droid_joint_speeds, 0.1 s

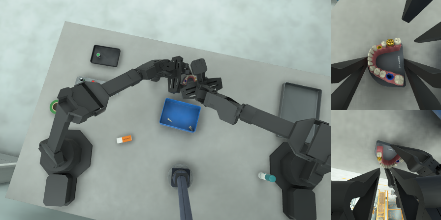R joints 62 25 90 -34 46 62, 379 -41 78, 54 14 -83, -33 94 -5, 20. L joints 46 40 80 48 39 100, 402 -22 11, -2 -65 -76, -100 5 -2, 59. Camera 107 67 904, 18 1 -98, 6 -100 0

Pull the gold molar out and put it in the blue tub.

[-0.20, 0.10, 0.00, 0.21, -0.06, 0.00, 0.69, 0.00, 0.00, 0.00, 0.00, 0.00, 0.00, 0.16]
